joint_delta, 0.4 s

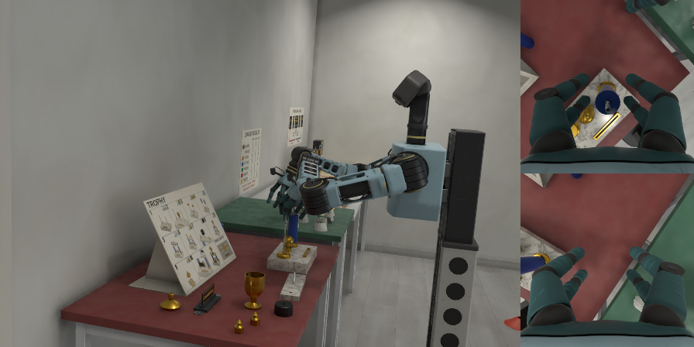R joints 48 49 -41 102 63 -84 94, 560 -233 162, 37 20 -91, 54 -84 3, 60, tips 19 -38 131, 19 38 131, -19 38 131, -19 -39 131. L joints 69 11 -74 97 -122 82 -57, 470 -97 160, 28 -31 -91, -73 -68 1, 48, tips 19 32 131, 19 -32 131, -19 -34 131, -19 34 131. Torso joints 642. Base. Camera 120 1843 587, 24 -96 -14, -97 -25 6

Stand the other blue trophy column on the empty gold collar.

R506489495493491500504499t500503500i500498500m500498500r500503500 L503504503508503505503503t500503500i500496500m500498500r500502500 B500500500
